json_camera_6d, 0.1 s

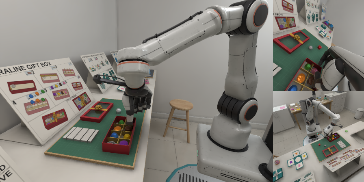R -21 124 582, -3 94 33, 13 -32 94, 14, tips 24 41 155, 24 92 157, 9 61 104, -14 58 92, -31 57 82. Base. Camera 358, 3 -94 -33
{"arm": {"position": [-0.021, 0.124, 0.582], "rotation": [-0.992, -0.072, 0.108, 0.126, -0.324, 0.938], "gripper": 0.014, "thumb": [0.024, 0.041, 0.155], "index": [0.024, 0.092, 0.157], "middle": [0.009, 0.061, 0.104], "ring": [-0.014, 0.058, 0.092], "little": [-0.031, 0.057, 0.082]}, "base": [0.000, 0.000, 0.000]}

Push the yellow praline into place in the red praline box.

{"arm": {"position": [-0.021, 0.124, 0.582], "rotation": [-0.992, -0.072, 0.108, 0.126, -0.324, 0.938], "gripper": 0.014, "thumb": [0.024, 0.042, 0.155], "index": [0.024, 0.092, 0.157], "middle": [0.009, 0.062, 0.104], "ring": [-0.014, 0.057, 0.094], "little": [-0.031, 0.056, 0.084]}, "base": [0.000, 0.000, 0.000]}
